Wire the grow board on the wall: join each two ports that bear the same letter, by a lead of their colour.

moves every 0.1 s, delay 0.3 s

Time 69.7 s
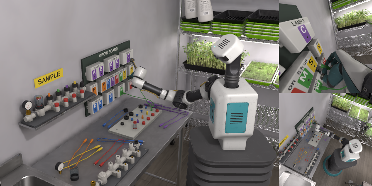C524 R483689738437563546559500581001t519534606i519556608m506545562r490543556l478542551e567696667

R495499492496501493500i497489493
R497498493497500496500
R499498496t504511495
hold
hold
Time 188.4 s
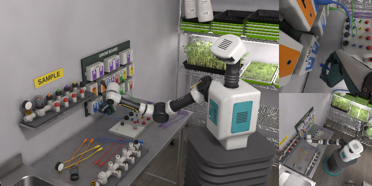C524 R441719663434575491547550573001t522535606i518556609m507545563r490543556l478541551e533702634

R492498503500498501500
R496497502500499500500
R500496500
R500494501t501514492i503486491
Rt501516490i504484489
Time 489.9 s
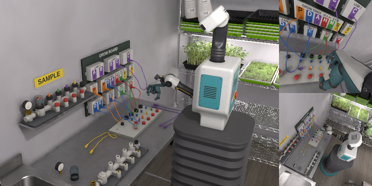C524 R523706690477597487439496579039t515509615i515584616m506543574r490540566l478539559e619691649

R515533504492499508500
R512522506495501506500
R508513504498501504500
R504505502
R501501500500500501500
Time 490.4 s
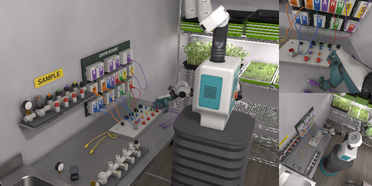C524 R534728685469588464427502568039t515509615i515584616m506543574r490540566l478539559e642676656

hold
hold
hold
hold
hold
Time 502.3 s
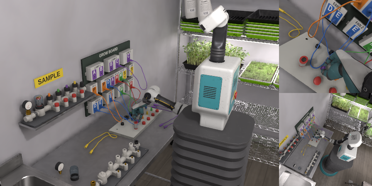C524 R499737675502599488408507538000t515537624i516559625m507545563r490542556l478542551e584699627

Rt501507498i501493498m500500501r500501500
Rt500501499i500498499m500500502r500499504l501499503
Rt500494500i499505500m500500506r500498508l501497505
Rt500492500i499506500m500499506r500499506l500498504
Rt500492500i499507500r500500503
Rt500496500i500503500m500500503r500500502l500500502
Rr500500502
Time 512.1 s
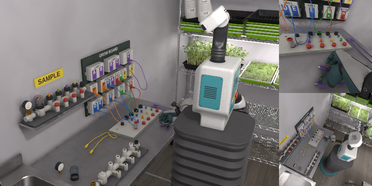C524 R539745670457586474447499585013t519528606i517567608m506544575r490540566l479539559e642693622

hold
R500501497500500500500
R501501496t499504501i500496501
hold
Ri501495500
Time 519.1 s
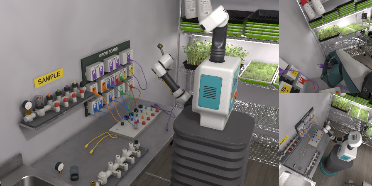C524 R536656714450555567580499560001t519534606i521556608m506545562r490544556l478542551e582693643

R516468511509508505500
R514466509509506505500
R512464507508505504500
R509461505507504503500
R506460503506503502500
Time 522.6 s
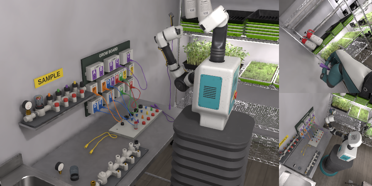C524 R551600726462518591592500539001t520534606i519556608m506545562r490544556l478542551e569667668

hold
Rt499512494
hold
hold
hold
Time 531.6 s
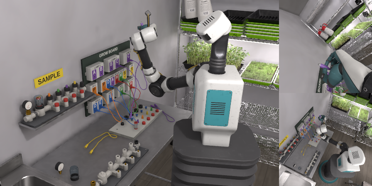C524 R504586673439511579579500561001t518535606i519556608m506545562r490544556l478542551e529658629

Rt500511495i503488492
hold
hold
hold
hold
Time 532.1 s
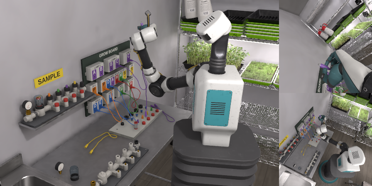C524 R504586673439511579579500561001t518535606i519556608m506545562r490544556l478542551e529658629

hold
hold
hold
hold
hold
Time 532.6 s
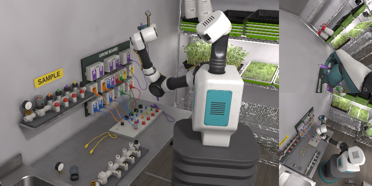C524 R504586673439511579579500561001t517534606i519556608m506545562r490544556l478542551e529658629

hold
hold
hold
hold
hold
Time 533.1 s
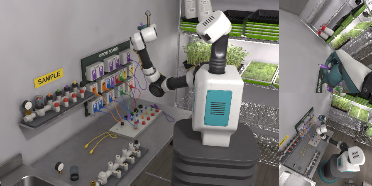C524 R504586673439511579579500561001t517534606i519556608m506545562r490544556l478542551e529658629

hold
hold
hold
hold
hold
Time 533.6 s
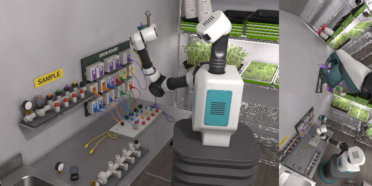C524 R504586673439511579579500561001t517534606i519556608m506545562r490544556l478542551e529658629

hold
hold
hold
hold
hold
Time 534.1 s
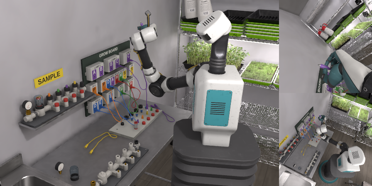C524 R504586673439511578579500561001t517534606i519556608m506545562r490544556l478542551e529658629

hold
R502498495500501500500
R503499492500502500500t502512494i502488493
R505500485499505499500
R508501479498507499500
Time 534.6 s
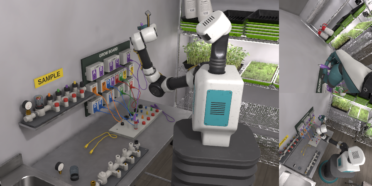C524 R504586673439511579579500561001t517534606i519556608m506545562r490544556l478542551e529658629

R510503470497510498500
R512505463496511497500
R512506458495511497500t504513493i498488492
R512507456494509497500t504516491i498486490
R512509456494507497500t505518489i500484488
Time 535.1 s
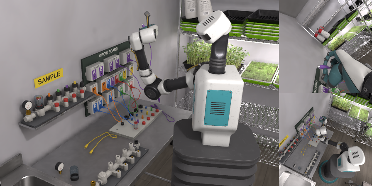C524 R508587665447514584585500553001t516534607i523555608m506545562r490544556l478542551e521659619

R512511456494505497500t505521487i503482487
R512515458495503498500t505522485i504480485
R512519460495501498500t504524483i505478483
R510527468495499498500t503524484
R505533478494497497500
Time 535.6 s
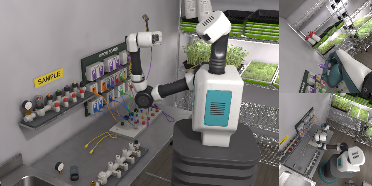C524 R514593644461525589592500540001t518535606i519555608m506545562r490544556l478542551e509660594

R495537492494494497500t503522486i505479485
R484537502494491497500i505479484
R476534509494489497500t503524484i505478483
R471529511495489497500
R469525512496488497500
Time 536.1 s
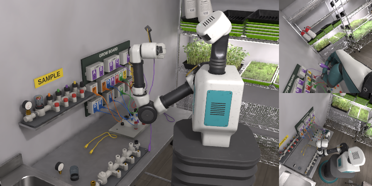C524 R516608630459536584590500544000t519535606i519556608m506545562r490544556l478542551e513670573

R467524512495488496500
R466523514495488496500
R466522515495489496500
R466521516495489495500
R465519516495490494500
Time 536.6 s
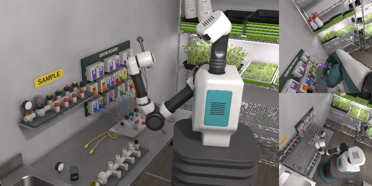C524 R501625636446545571579499561000t519535606i519556608m506545562r490544556l478542551e522681577

R464518517495490494500
R464518518495491493500
R465517519494492493500
R466517519494493492500
R466518520494494492500
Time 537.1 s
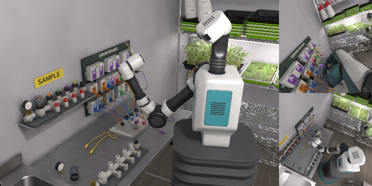C524 R482638644439557555566498575000t519535606i519556608m506545562r490544556l478542551e526683588

R466520521493495492500
R467520521493497492500
R468520520493498491500
R469520519494498492500
R472520517494498493500
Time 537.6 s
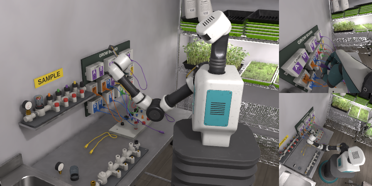C524 R463649655443571541557499582000t519535606i519556608m506545562r490544556l478542551e524678597

R477517514495499494500
R482512511497500495500
R487506507
R492501503
R497498501t502522486i505479484
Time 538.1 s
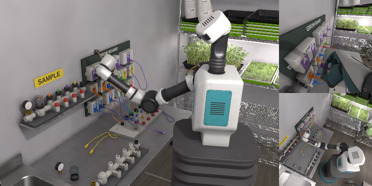C524 R448662665453583530555500584000t519535606i519556608m506545562r490544556l478542551e517668601

R500497499t502518490i504482488r500500499l500500499
R501498499t501514493i503486491m500501499r500501498
Rt501511494i503489493r500500499
hold
Rm500500501l500500501
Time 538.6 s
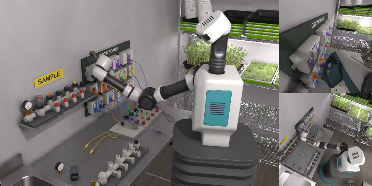C524 R444664667455584530555500584000t519535606i519556608m506545562r490544556l478542551e514664602

hold
hold
R500498499500499500500
R499500500
R497502502
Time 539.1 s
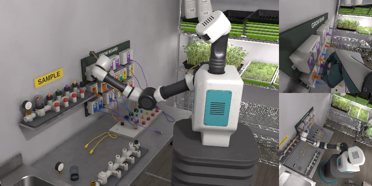C524 R444664667455584530555500584001t518535606i519556608m506546562r490544555l478542550e514664601

R495503503
R494503503499499500500
R494502503
R494500503
R494499503
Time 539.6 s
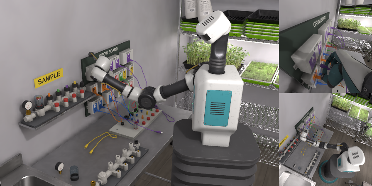C524 R442666668455584529554500584001t518535606i519556608m506546562r490544555l477542551e514664602

R496498501
R498496499
R499495498t501513494i503487492m500499500r500500501
R499495499t501515492i503485490
R499495498t502517490i504483488
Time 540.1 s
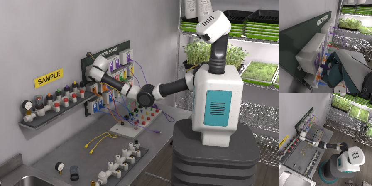C524 R439667670455585528554500584001t518535606i519556608m506546562r490544555l477542551e512660602

R499495498t503520488i504481486
R500496498t504522487i505479485
R501495498t503518490i504483488r500500499
R501494498t503517491
R501494498t503519488i504481486
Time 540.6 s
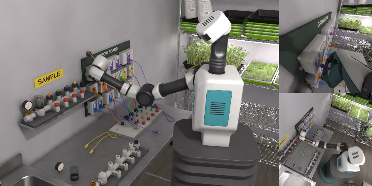C524 R438666670455585528554501584000t517535606i519556608m506545562r490543556l478542551e512659602

R500494499t503522486i505479484
R500493499t504524484i506477482
R500493499r500500501
R501492499
R500493500501500500500
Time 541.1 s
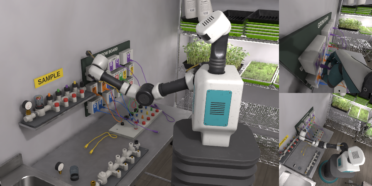C524 R438665670455585528553501584000t517535606i519556608m506545562r490543555l478542551e511659602

R499495500
hold
hold
hold
hold
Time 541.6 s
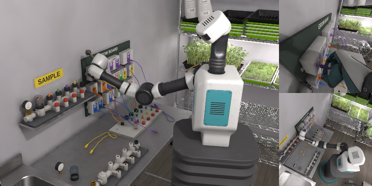C524 R438664670456585528554500584000t517535606i518556609m506545562r490543556l478542551e511658602

hold
R499495499500502501500
R498495499500504501500
R496495500
R494495502
R493495503
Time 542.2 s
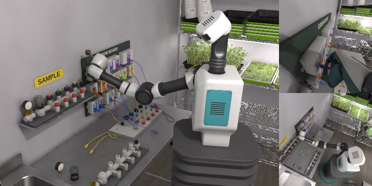C524 R438664670456585529555501583000t516535606i518556609m506545562r490543556l478542551e510657602

R494496502
R495496502502498502500
R495496502502497503500
R494496502500498501500
R494495502499499498500
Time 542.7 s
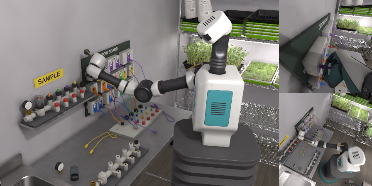C524 R436664671456585530557500582000t515535606i518556609m506545562r490543556l478542551e509654602

R493495502499502498500
R493496501500505500500
R494496501502504502500
R494497501502501503500
R494497501501498502500
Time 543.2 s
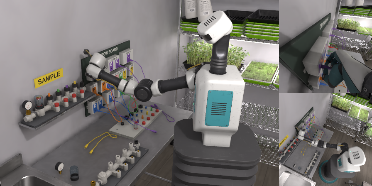C524 R436663671458586529557500582000t515536606i518557609m506545562r490543556l478542551e508653602

R495496502500497500500
R496496501
R498496499
R499496499
hold
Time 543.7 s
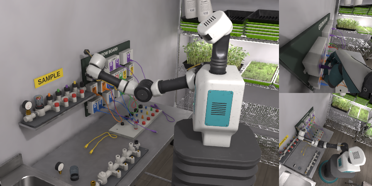C524 R436663671456585530557500582000t514536606i518557609m506545562r490543556l478542551e508653602

hold
R499497499t504518489i504481487
R500498499t501507497i501493497
Rt500499500i500501500
R501498499t500497500i500503500
R503496498t500494501i500505499
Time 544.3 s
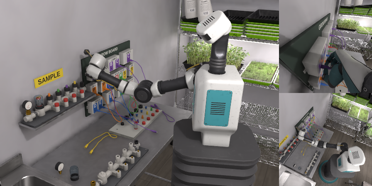C524 R436663671456585530557500582000t515536606i518557609m506545562r490543556l478542551e509654602

R507493496t501492501i499508498m500499505r500498503l501498502
R512487493t502496500i499506499m500499506r500499503l501497504
R516483490t502500499i499502499m500501507r500498506l500499504
R517481489t502502499i500499500m500500506r500499504l500499502
R516482490m500500505l501498503
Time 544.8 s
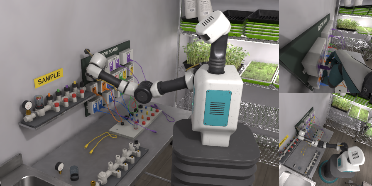C524 R437662670456585530557500582011t515528607i518564608m506544565r490542558l478541552e509655602

R513486493t501501500m500499504r500500502l501498503
R509490495m500500502
R505494497r500500502
Rr500500502l500501501
hold
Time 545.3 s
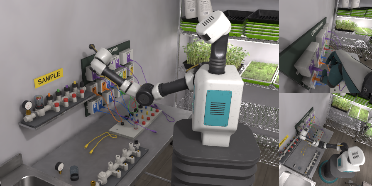C524 R445654666456584530557500582010t517529606i518564608m506544574r490541563l479538557e511659602

Rl500501501
R502498498500499500500t500496500i500503500r500499501l500500501
R504497500499497500500
R508497503498495500500
R513495505496490501500
R518493504496483501500
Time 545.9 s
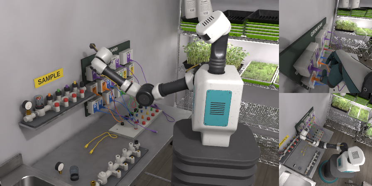C524 R445654666456585530556500583012t517528606i518566608m506544574r490540566l478539559e511659602

R521488501497477499500
R521486496499473497500
R518486492501471495500
R513489490503471494500
R509491490504471492500
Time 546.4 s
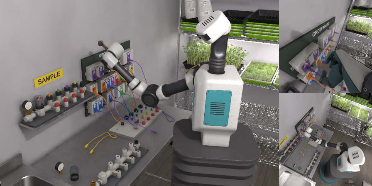C524 R453651668451586511531505595015t518526606i518567608m506544574r490540566l478539559e519664611

R507493490504472490500
R506494492505473490500
R506495493505472489500
R505495495505472489500
R505495496506472490500
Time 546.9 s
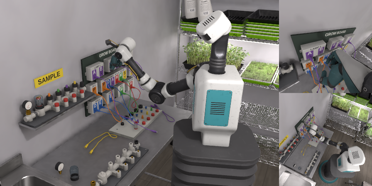C524 R459647663462592493480499598015t518526606i518567608m506544574r490540566l478539559e529665622

R504497497506472491500
R505498498505472491500
R505499498505472491500
R506501498505472492500
R507503497504471493500
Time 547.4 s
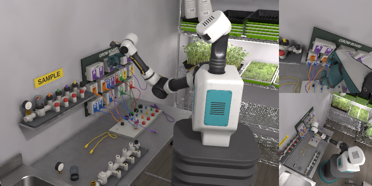C524 R462646661485598490434498575015t518526606i518567608m506544574r490540566l478539559e534661630

R508504498503471493500
R509505498503471494500
R509506497502471495500
R510507496500470497500
R510508496499470498500
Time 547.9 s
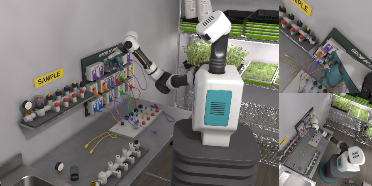C524 R466648661504600494406505533015t518526606i518567608m506544574r490540566l478539559e538656637

R512509496498470499500
R513511495497470500500
R516513495496470501500
R518515494496471502500
R522521492495471502500
